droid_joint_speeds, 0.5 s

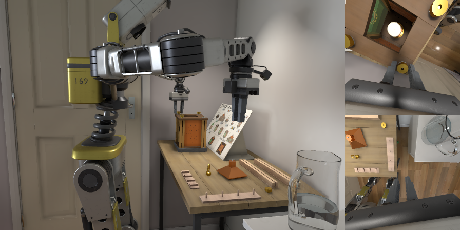R joints 92 49 -82 101 -87 99 29, 449 -224 1087, 0 0 -100, 38 -92 0, 16. L joints 35 101 -50 94 -82 75 -74, 314 557 1000, 0 0 -100, -94 -35 0, 31. Torso joints 487. Base. Camera 219 -959 1199, 4 99 -14, 100 -4 2

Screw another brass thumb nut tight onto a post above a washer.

[0.00, 0.00, 0.00, 0.00, 0.00, 0.00, 0.00, 0.86, -0.09, 0.01, 0.07, -0.01, 0.03, -0.02, 2.05, 0.72, 0.000, 0.000, 0.000, 0.000]
